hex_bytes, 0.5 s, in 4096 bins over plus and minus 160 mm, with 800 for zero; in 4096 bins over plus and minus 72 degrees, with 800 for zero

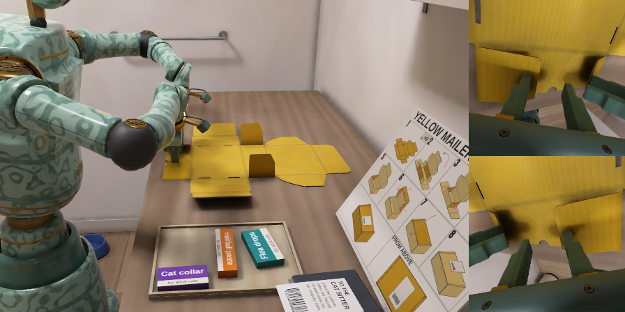R -162 489 1149, -4 87 50, 5 50 -86, 41. L -161 489 1242, 3 87 -50, 5 -50 -86, 41. Base. Camera 542, 0 40 92, 100 -1 0

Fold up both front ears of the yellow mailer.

7FE8228A47FA8057FCA1A7F87E58A4808800800A1A800800800
